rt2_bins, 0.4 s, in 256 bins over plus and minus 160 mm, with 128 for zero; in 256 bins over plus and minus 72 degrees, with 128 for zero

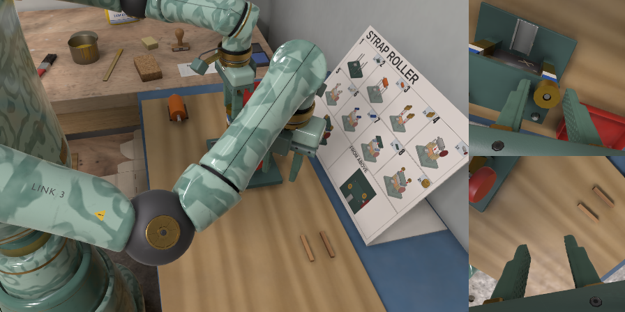R 536 -164 182, -1 1 -100, 79 -61 -1, 40. L 505 74 146, -1 0 -100, -14 99 0, 38. Base. Camera 330 -609 686, 19 69 -70, 97 -23 3

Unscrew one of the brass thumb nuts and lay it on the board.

0 128 128 128 128 128 128 162 128 128 128 128 128 50 218 128 128 128
